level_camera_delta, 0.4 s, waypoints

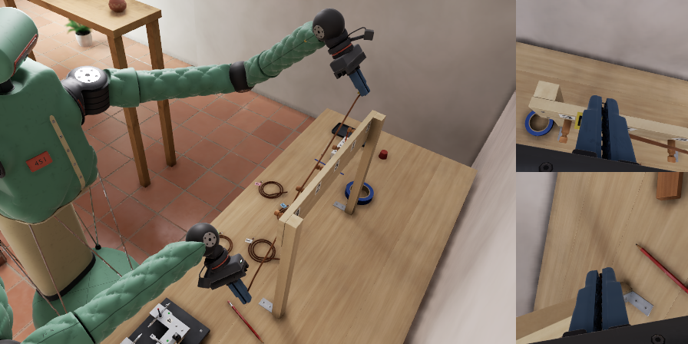R 15 1028 555, 57 72 -40, -80 60 -6, 3. L 335 632 996, 57 72 -39, -57 0 -82, 4. Camera 1214, 3 70 71, 100 -5 0

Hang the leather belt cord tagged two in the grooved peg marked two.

R507510509501499499497 L497512510498498501497
